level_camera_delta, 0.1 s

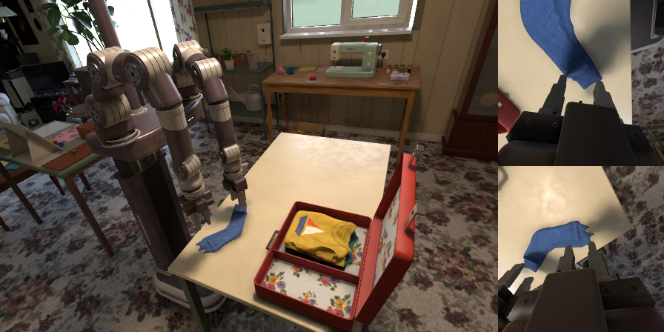R -226 628 663, 0 100 0, -81 0 -58, 26. L -122 703 851, 0 100 1, -58 -1 82, 48. Base. Camera 770, -6 54 84, 99 11 0

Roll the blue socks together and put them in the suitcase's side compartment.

R500500500 L500502500500519500500
